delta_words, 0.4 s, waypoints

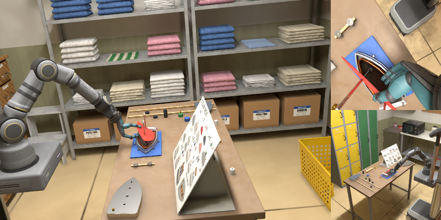R -194 659 1431, 93 33 13, -33 94 -4, 30, tips 12 9 106, 17 51 105, 3 51 105. Base. Camera 728, -3 36 93, 100 9 0

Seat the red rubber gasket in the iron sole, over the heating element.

R left 26 down 4 near 4 tipaway 0 close 30t502535494i500500500m500500500 B500500500
